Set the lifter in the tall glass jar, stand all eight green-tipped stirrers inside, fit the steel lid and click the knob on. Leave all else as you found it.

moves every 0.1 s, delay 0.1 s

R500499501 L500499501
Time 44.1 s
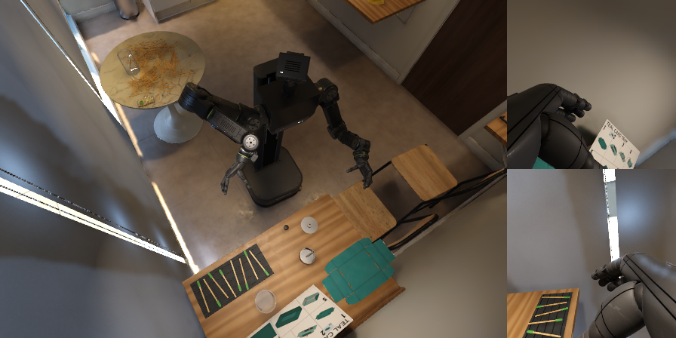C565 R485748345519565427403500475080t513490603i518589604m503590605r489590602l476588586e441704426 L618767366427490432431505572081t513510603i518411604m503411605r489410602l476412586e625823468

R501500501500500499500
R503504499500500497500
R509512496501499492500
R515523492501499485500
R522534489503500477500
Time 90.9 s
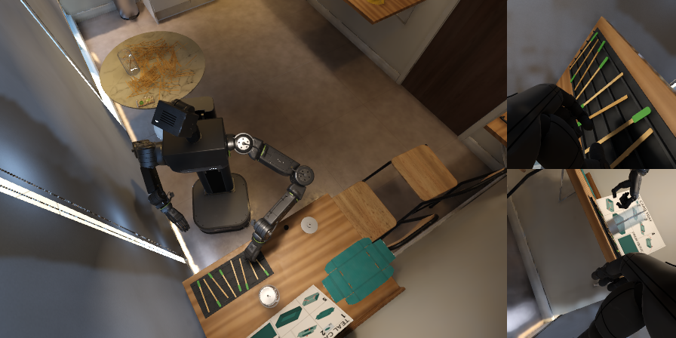C565 R403851333510589456583468455080t513490603i518589604m503590605r489590602l476588586e348810428 L500829291518596478576501565009t514477590i515448591m505463562r491466555l482467550e557776372

Li499498501m500500501r500500501
Lt500500501i500499501
L500500501
hold
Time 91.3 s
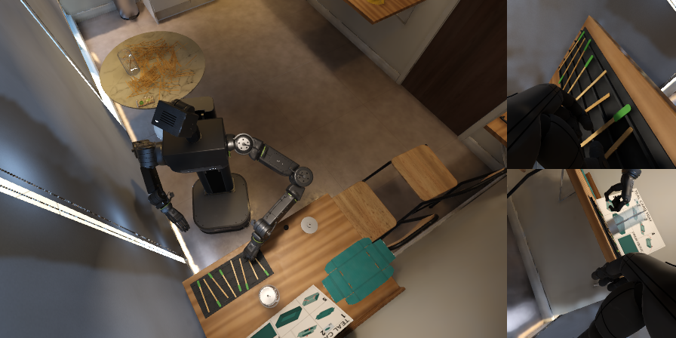C565 R403851333510589456583468455080t513490603i518589604m503590605r489590602l476588586e348810428 L500834292518596478577500563008t514475590i515446592m505463562r492466555l482468550e556778372

hold
hold
hold
L500499500
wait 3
L499505503
L499511505
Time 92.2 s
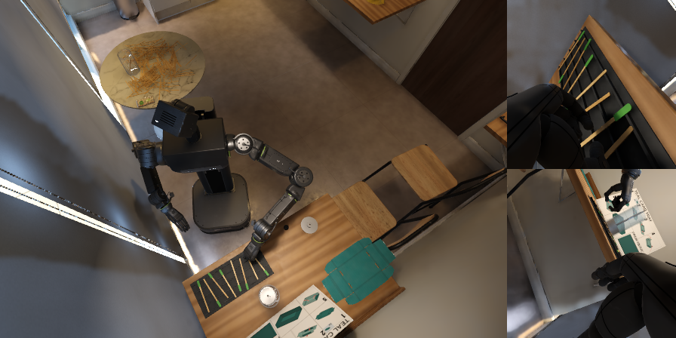C565 R403851333510589456583468455080t513490603i518589604m503590605r489590602l476588586e348810428 L500834292518596478577500563008t514475591i515446592m505463562r492466555l482468550e556778372

L499517506
L499518505
L499517503
L499515502
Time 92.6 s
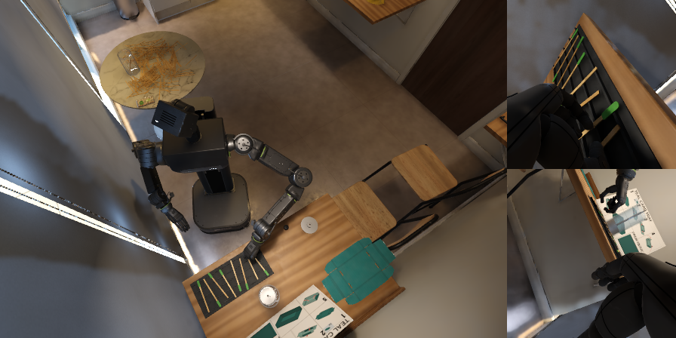C565 R403851333510589456583468455080t513490603i518589604m503590605r489590602l476588586e348810428 L500839293518596478577500563008t514475591i515446592m505463562r492466555l482468550e556779372

L499512502
L499509502
hold
hold
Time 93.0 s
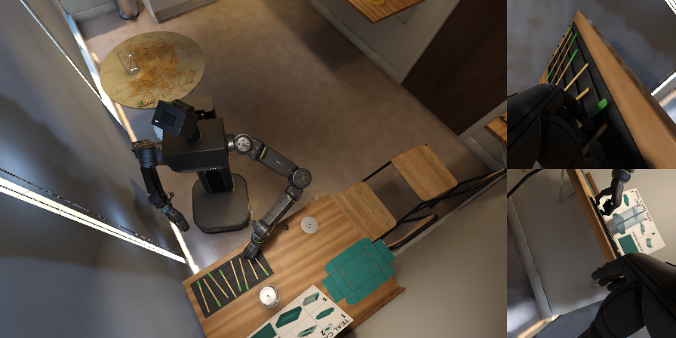C565 R403851333510589456583468455080t513490603i518589604m503590605r489590602l476588586e348810428 L499843293518596478577500563008t514475591i515446592m505463562r492466555l482468550e555781372

L500501501
hold
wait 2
Lt500495500i500505500
hold
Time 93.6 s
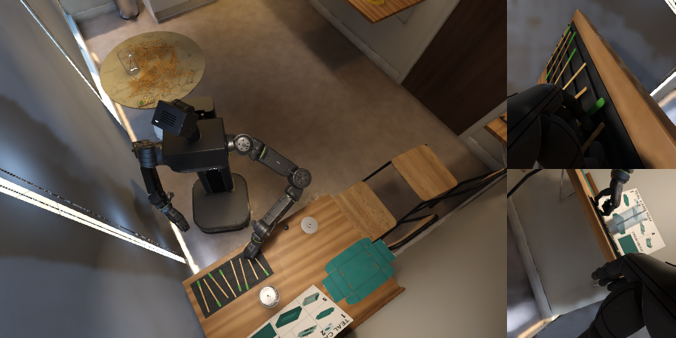C565 R403851333510589456583468455080t513490603i518589604m503590605r489590602l476588586e348810428 L499844294518596478577500563008t514475591i515446592m505463562r492466555l482468550e555782372

Li500505500
Li501506500
Lt501498500i501506500
Lt500498500i501506499
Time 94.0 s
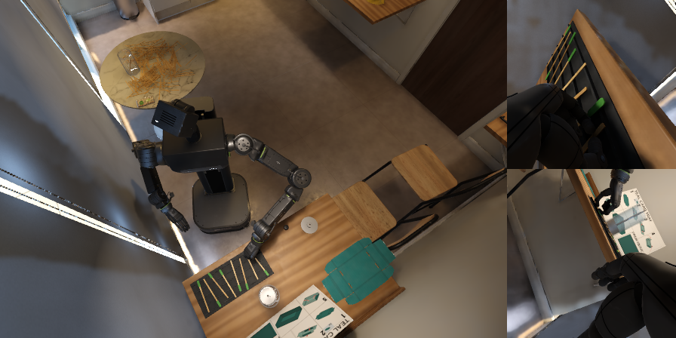C565 R403851333510589456583468455080t513490603i518589604m503590605r489590602l476588586e348810428 L500844294518596478577500564000t514470591i515453592m505463562r492466555l482468550e555782372

Lt500497500i500502499
Lt500499498i500502498
Lt501498498i501503498m500500498r500500498l501499498
Lm500500497
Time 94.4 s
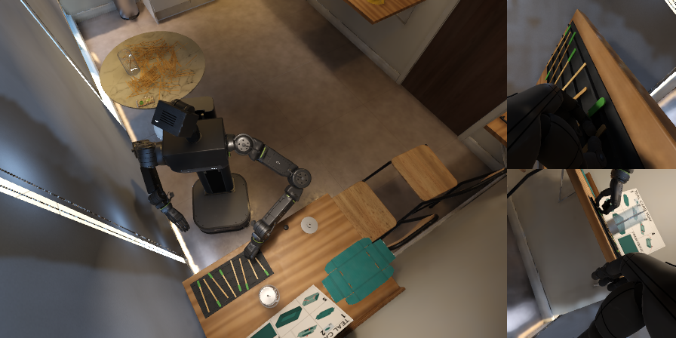C565 R403851333510589456583468455080t513490603i518589604m503590605r489590602l476588586e348810428 L499844294518596478577500563000t514470590i516455592m505463562r492466555l482468550e555782372

Lt501497499i501504499r500500497
Lm500500497l500500498
L499500501r500500498
Lm500500497r500500498l500500498
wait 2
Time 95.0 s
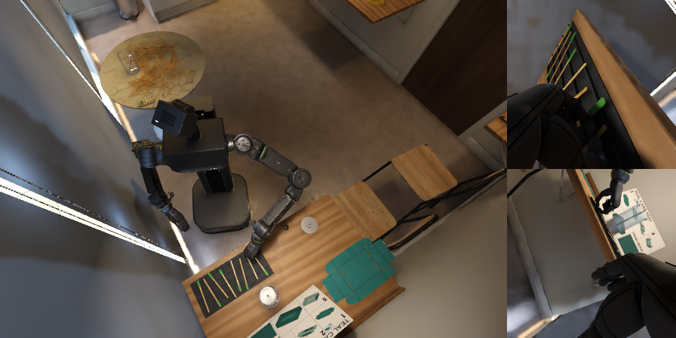C565 R403851333510589456583468455080t513490603i518589604m503590605r489590602l476588586e348810428 L499844293518596478577500564000t515470590i516456592m505463556r492466551l482467546e555782372

L500486501503498502500
L501471499507495505500
L502458496510491509500
L503451492513489512500
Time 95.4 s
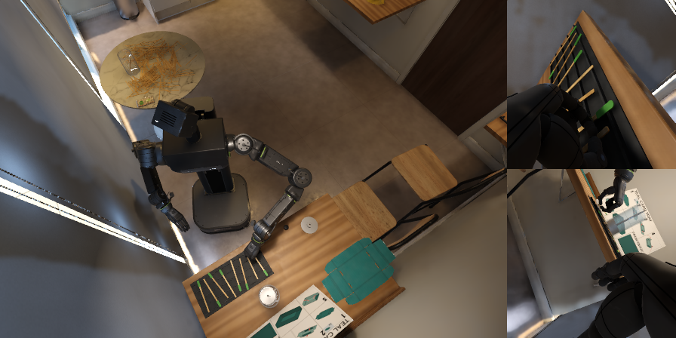C565 R403851333510589456583468455080t513490603i518589604m503590605r489590602l476588586e348810428 L500839293516597482575500566000t515470591i517456592m505463556r492466550l482467546e556780372

L504449490514487515500r500499499l500499499
L506448487515487516500i500502498l500499500e501480490
L507449486514486517500m500500501r500499500
L507449485514486517500
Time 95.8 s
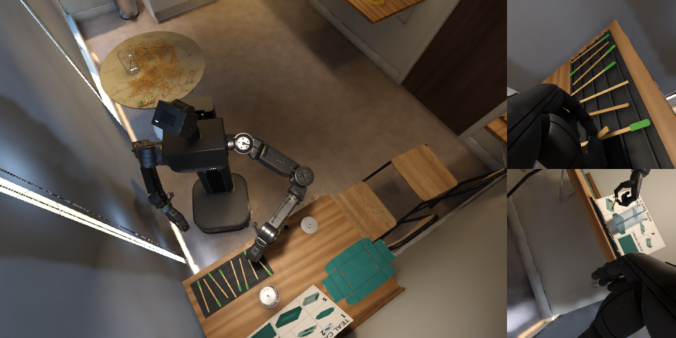C565 R403851333510589456583468455080t513490603i518589604m503590605r489590602l476588586e348810428 L501824290502600499565500576000t515470591i516456592m505463556r492466550l482466545e556775370

L507450485513486518500
L507450485512487518500
L508451485511487519500
L508451485511486519500
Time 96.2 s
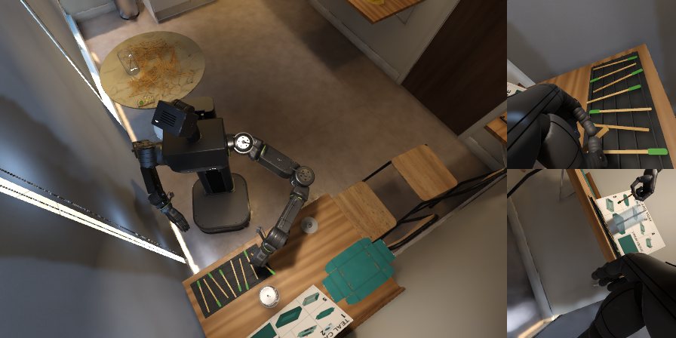C565 R403851333510589456583468455080t513490603i518589604m503590605r489590602l476588586e348810428 L503808286482598512553500585000t515470590i516456592m505463557r492465550l482466546e556770367

L509451485510486519500
L508451485509486519500
L508452484508486520500
L509452484508486520500e497489493
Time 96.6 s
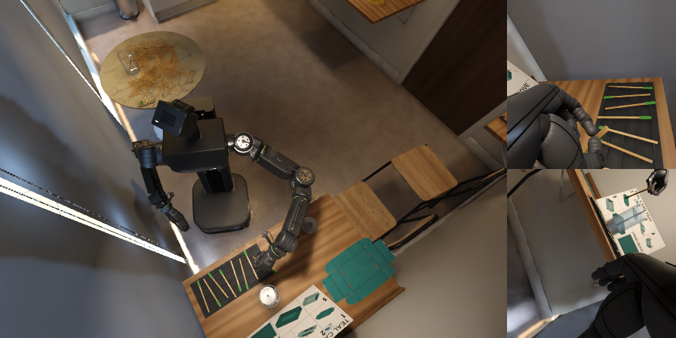C565 R403851333510589456583468455080t513490603i518589604m503590605r489590602l476588586e348810428 L505793281460590518540500592000t515470590i516456592m505463557r492465550l482466546e555767364

L509453484507486521500e497489492
L509453483506486521500
L509454482505486521500
L510455481504486522500
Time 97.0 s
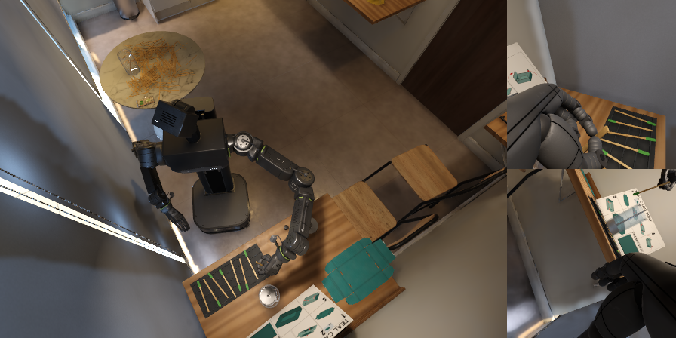C565 R403851333510589456583468455080t513490603i518589604m503590605r489590602l476588586e348810428 L507777275438577516525500597000t515470590i516456592m505463557r492465550l482466546e554764362

L511456479504486522500
L512458477503486522500
L513462473502486522500
L514468469501486522500
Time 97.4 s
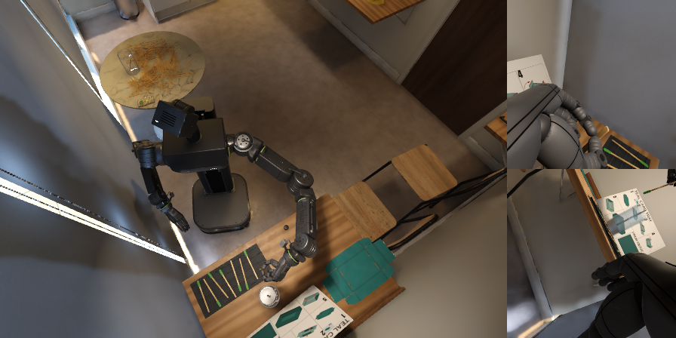C565 R403851333510589456583468455080t513490603i518589604m503590605r489590602l476588586e348810429 L510763268420559509510500599000t515470590i516456592m505463557r492465550l482466546e552762358

L516478464500486522500
L517490461500486522500
L518502459499486522500t501496498i500503499
L517512459498486520500m500500499
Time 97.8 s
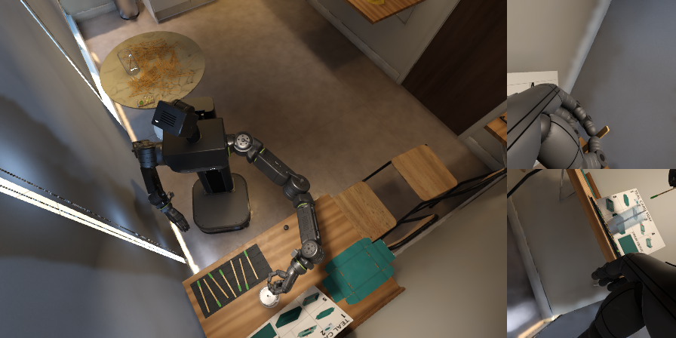C565 R403851333510589456583468455080t513490603i518589604m503590605r489590602l476588586e348810429 L515756256407538496496500600000t515470590i516456592m505463557r492465550l482466546e548762353

L515519464498488517500
L512521470498491513500r500500499
L507517481498494508500
hold
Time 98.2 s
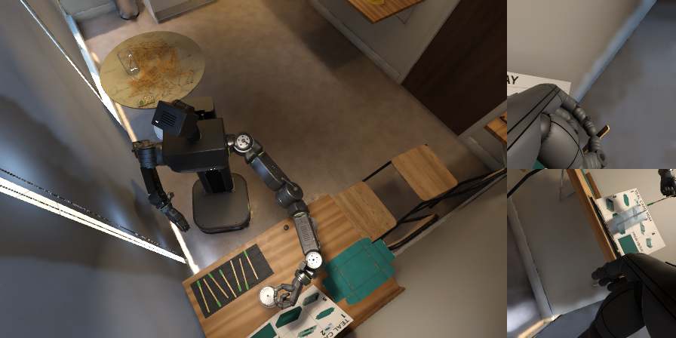C565 R403851333510589456583468455080t513490603i518589604m503590605r489590602l476588586e348810429 L520760244403520485484500599000t515470590i516455592m505463556r492465550l482466546e540766346

hold
Lt500497498
Lm500500501r500500501
Lt500497499
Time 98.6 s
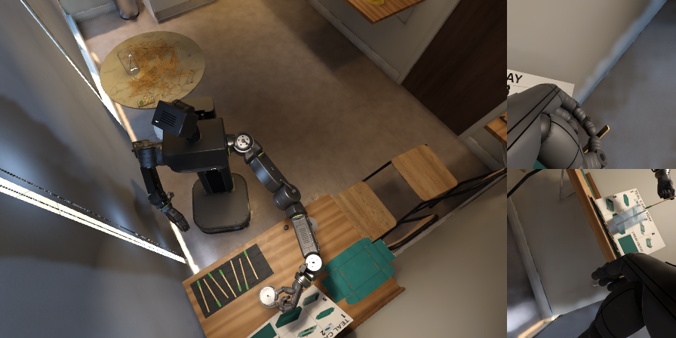C565 R403851333510589456583468455080t513490603i518589604m503590605r489590602l476588586e348810429 L520762242403518482482500598000t515470590i516455593m505463556r492465550l482466546e537767344

hold
hold
hold
L499499502
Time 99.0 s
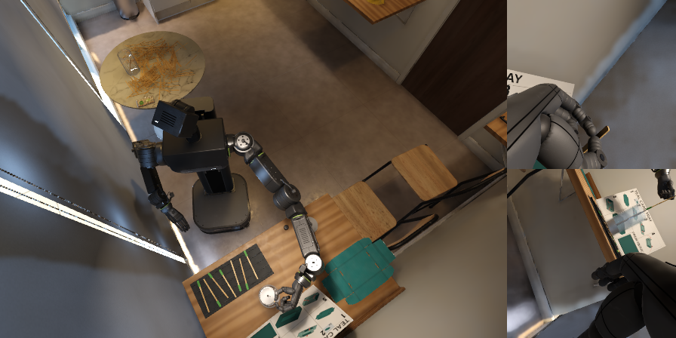C565 R403851333510589456583468455080t513490603i518589604m503590605r489590602l476588586e348810429 L520762242403518482482500598000t515470591i516455593m505463557r492465550l482466546e537767344

hold
hold
hold
L496505502
L494513502
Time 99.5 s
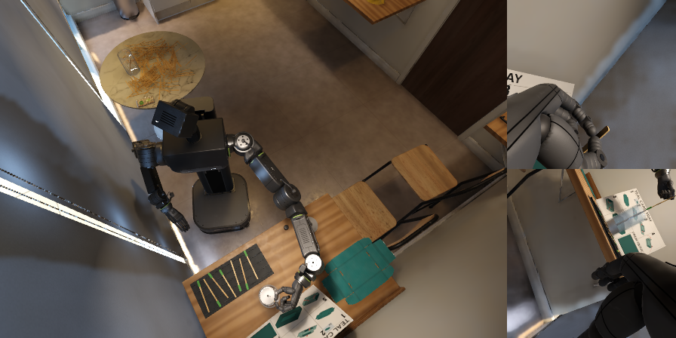C565 R403851333510589456583468455080t513490603i518589604m503590605r489590602l476588586e348810429 L520762242403518482482500598000t515470591i516455593m505463557r492465550l482466546e538767344

L494526503e502512503
L498538503
L502549504
L507556506
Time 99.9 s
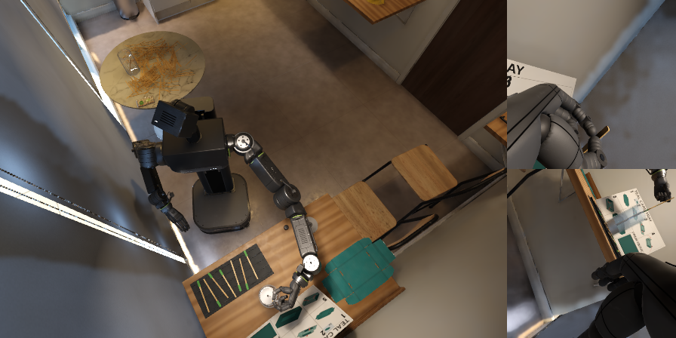C565 R403851333510589456583468455080t513490603i518589604m503590605r489590602l476588586e348810429 L519769243403518482482500598000t515470591i516455593m505463557r492465550l482466546e538770345

L509554508
L509549508
L507541507
L504533505
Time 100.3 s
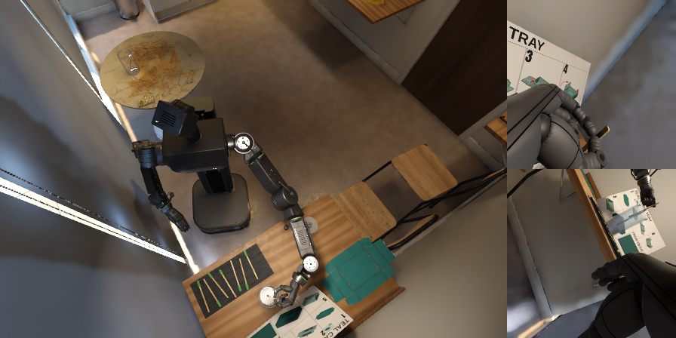C565 R403851333510589456583468455080t513490603i518589604m503590605r489590602l476588586e348810429 L521786244403518482482500598000t515470591i516455593m505463557r492465550l482466546e536777345

L501521503
hold
hold
L499500502
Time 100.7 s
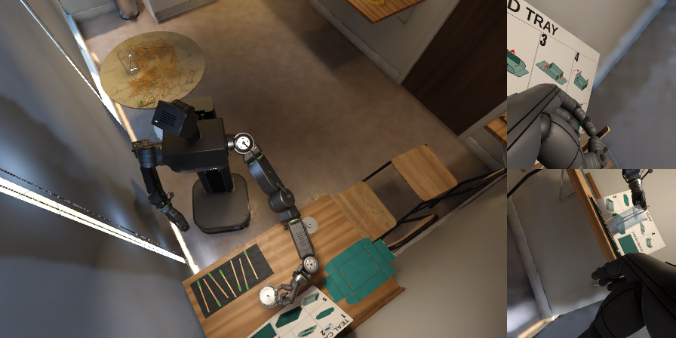C565 R403851333510589456583468455080t513490603i518589604m503590605r489590602l476588586e348810429 L523794245403517482482500598000t515470591i516455593m505463557r492465550l482466546e532779344

hold
hold
hold
Lt500498499
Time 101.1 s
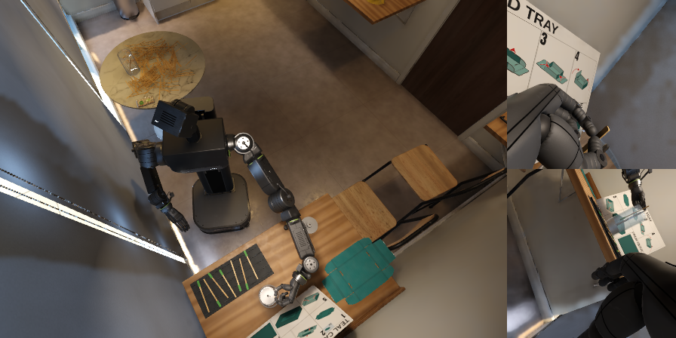C565 R403851333510589456583468455080t513490603i518589604m503590605r489590602l476588586e348810429 L522795245403518482482500598000t515470591i516455593m505463557r492465550l482466546e533779344

L500495501t500499500i500501500
L502481503498502496500t500501500i500499500
L503465505496505491500t500502500i500498500
L501453508493509486500t500503500i500497500
